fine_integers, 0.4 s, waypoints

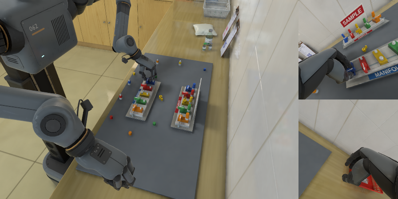R 611 -352 250, 1 1 -100, 100 3 1, 28, tips 17 24 123, 25 68 125, 6 69 124, -13 40 67. L 421 268 66, 2 -1 -100, -95 -32 -2, 9, tips 17 -33 123, 24 -58 125, 6 -59 124, -14 -43 57. Base. Camera 786 -546 755, -29 66 -69, 92 40 0
61096,-35178,25049,21847,22566,167,2758,1665,2447,12327,2546,6839,12506,560,6871,12447,-1310,4018,6652,42130,26775,6552,-25448,18341,-422,864,1702,-3321,12323,2449,-5813,12472,560,-5858,12428,-1357,-4305,5663,0,0,0

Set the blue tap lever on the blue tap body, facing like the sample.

61105,-35178,25047,21848,22566,167,2771,1660,2445,12323,2537,6846,12504,560,6877,12444,-1327,3983,6631,42149,26776,6531,-25453,18339,-425,1546,1702,-3027,12358,2460,-6233,12484,560,-6257,12439,-1349,-4314,5666,15,0,0
